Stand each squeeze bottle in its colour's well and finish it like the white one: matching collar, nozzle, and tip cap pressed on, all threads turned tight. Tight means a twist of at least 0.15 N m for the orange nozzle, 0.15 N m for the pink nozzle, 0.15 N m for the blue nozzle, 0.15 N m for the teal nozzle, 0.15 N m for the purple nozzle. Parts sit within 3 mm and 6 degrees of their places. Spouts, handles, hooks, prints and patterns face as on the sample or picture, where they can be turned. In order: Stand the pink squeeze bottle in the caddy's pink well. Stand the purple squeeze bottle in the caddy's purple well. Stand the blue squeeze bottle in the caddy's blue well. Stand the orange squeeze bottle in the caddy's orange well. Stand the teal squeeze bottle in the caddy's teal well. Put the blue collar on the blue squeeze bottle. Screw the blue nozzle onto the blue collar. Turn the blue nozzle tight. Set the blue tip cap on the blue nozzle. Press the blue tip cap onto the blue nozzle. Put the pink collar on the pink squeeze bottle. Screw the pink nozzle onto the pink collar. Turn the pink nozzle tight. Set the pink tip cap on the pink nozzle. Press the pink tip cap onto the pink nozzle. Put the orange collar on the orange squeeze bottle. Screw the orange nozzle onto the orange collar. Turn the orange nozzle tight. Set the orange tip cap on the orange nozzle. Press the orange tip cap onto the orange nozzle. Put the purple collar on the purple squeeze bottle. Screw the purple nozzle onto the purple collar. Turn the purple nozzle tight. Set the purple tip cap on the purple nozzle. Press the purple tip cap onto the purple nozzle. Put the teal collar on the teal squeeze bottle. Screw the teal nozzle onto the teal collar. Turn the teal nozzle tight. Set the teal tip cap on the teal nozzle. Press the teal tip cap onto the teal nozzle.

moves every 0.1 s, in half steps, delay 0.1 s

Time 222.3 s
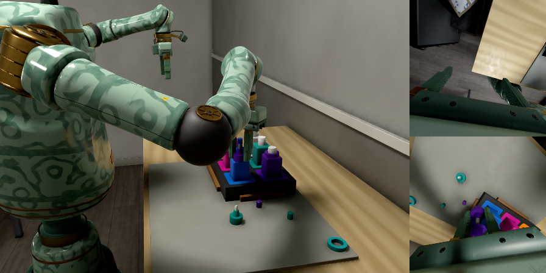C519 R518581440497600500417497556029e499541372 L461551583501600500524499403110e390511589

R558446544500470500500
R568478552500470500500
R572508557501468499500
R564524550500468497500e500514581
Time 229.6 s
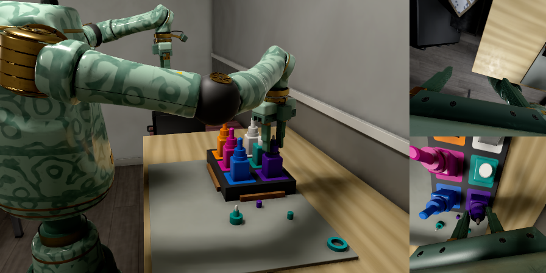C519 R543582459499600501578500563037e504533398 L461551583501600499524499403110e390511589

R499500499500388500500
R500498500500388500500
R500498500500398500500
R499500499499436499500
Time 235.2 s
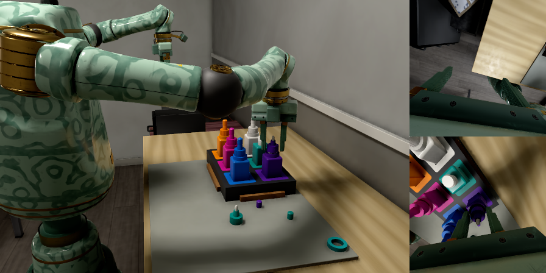C519 R543583459499600501599501484037e505529397 L461551583501600499524499403110e390511589

R500500500499388499500
R500498500499390499500
R499498501500390500500
R499498501500390500500
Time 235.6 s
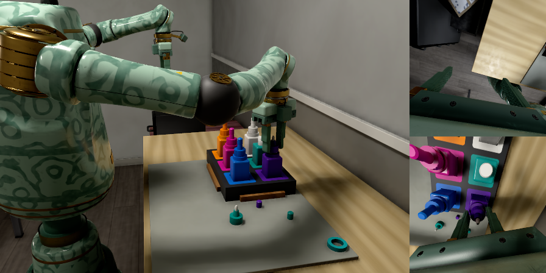C519 R543583459499600501578500563037e504532397 L461551583501600499524499403110e390511589

R499500499500390500500
R499500499500388500500
R499500499500388500500
R500500500499414499500
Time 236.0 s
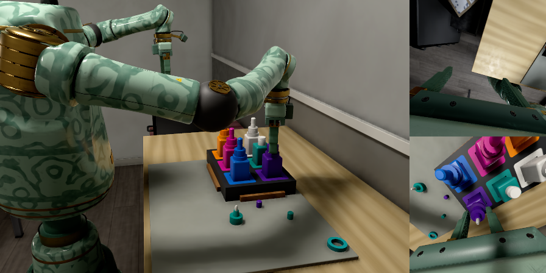C519 R542583459498600502506498600037e503536398 L461551583501600500524499403110e390511589

R500498500499458499500
hold
hold
R499500499500502500477
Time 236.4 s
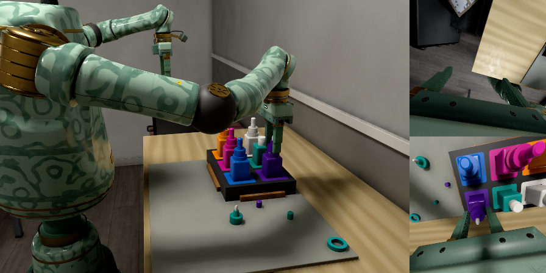C519 R543583459498600501477498597037e503537399 L461551583501600499524499403110e390511589

hold
hold
hold
R500500500500524500500
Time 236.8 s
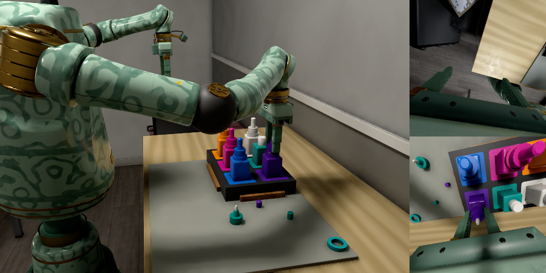C519 R542583459498600501477498597029e503537399 L461551583501600499524499403110e390511589

R500500500500568500500
R500502500500600500500
R500502500500610500500
R500502500501612499500
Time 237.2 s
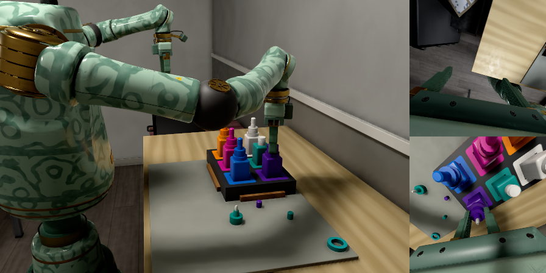C519 R543583459498600501530500595029e504535399 L461551583501600500524499403110e390511589

R500502500501612499500
R500502500501612499500
R500502500501612499500
R500502500501612499500
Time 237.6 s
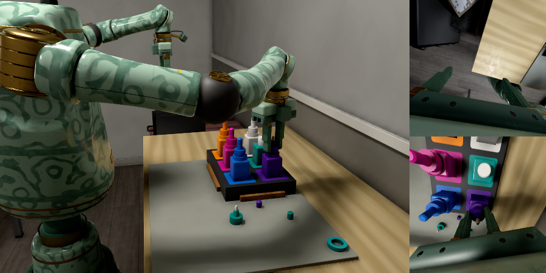C519 R542583459499600501586501551029e504532398 L461551583501600500524499403110e390511589

R500502500501612499500
R501502499501612499500
R501502499501612499500
R500502500500612497500
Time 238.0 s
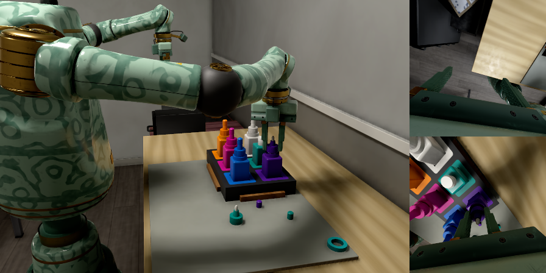C519 R542583459499600501592502461029e505528397 L461551583501600500524499403110e390511589

R500502500499612499500
R501502499501612499500
R501502499501610499500
R500502500499610499500
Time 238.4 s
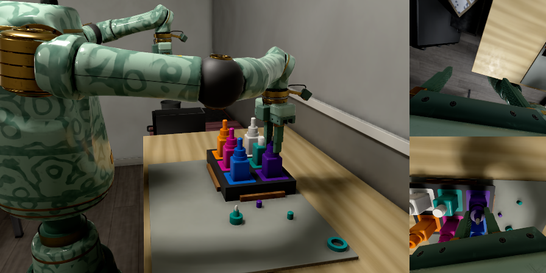C519 R543583459499600501533501405029e506524397 L461551583501600500524499403110e390511589

R500502500499612499500
R499502499500612497500
R499502499501610499500
R500502500500610500500
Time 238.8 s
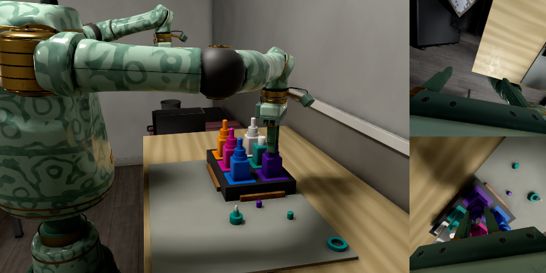C519 R542583459499600500452500412029e506520397 L461551583501600500524499403110e390511589

R499502501500612500500
R499502501500586500500
R500502500500542500500
hold
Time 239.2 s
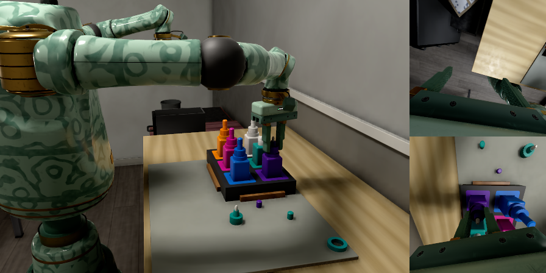C519 R543584459498600500407498463029e506516397 L461551583501600500524499403110e390511589

hold
R499502501500498500510
R499502501500498500508
hold
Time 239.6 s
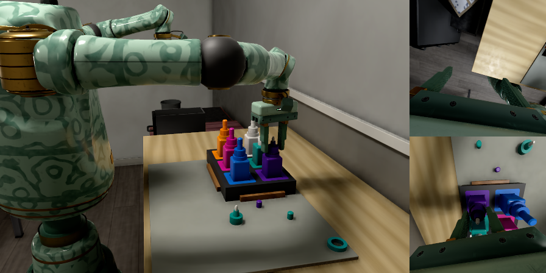C519 R542584459498600500406498465038e506516397 L461551583501600500524499403110e390511589

hold
R499498499501492499500
R499498499500454500500
R499498499500412500500
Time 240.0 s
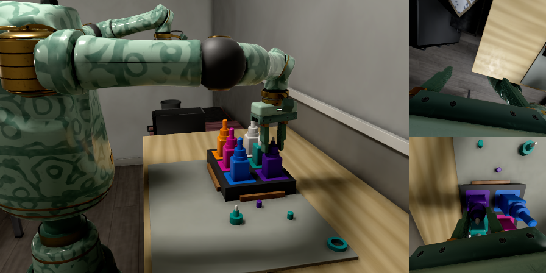C519 R542584459499600501409499459037e506517397 L461551583501600499524499403110e390511589

R500500500500392500500
R501500499497390500500
R500500497497390500500
R499498499500388500500
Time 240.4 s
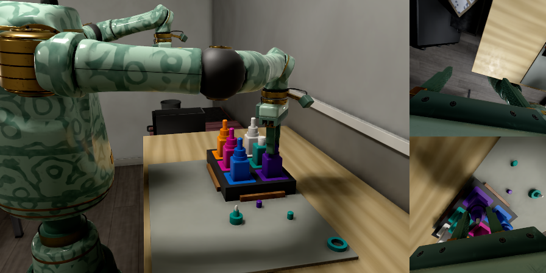C519 R543584459499600500465499406037e506520397 L461551583501600500524499403110e390511589

R499500499500388500500
R500500500499390501500
R500500500499388501500
R500498500500388500500
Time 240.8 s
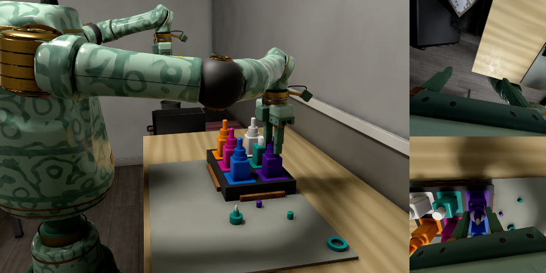C519 R543584459499600500546501411037e506525397 L461551583501600500524499403110e390511589

R499500499500388500500
R499498499499388499500
R500500500499390499500
R499498501499390501500
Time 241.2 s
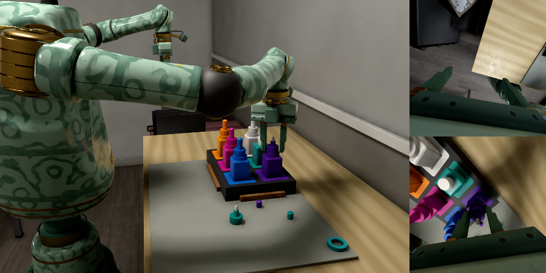C519 R543583459499600501597501475037e505529397 L461551583501600500524499403110e390511589

R497500500499388501500
R500498500500388500500
R500500500500388500500
R500500500500390500500
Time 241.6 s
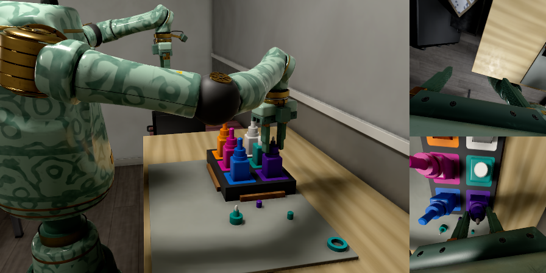C519 R543583459499600501584500555037e504532397 L461551583501600500524499403110e390511589

R497500500500390500500
R497498500500388500500
R499498499500388500500
R500500500500396500500
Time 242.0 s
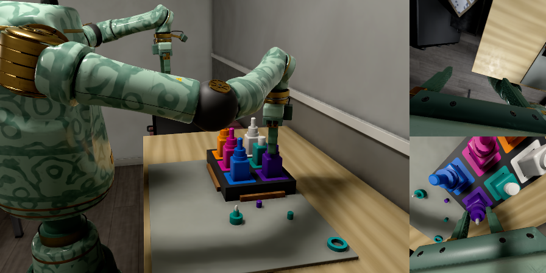C519 R542583459498600502516499599037e503536398 L461551583501600500524499403110e390511589

R500500500500434500500
hold
hold
R499498499500500500477
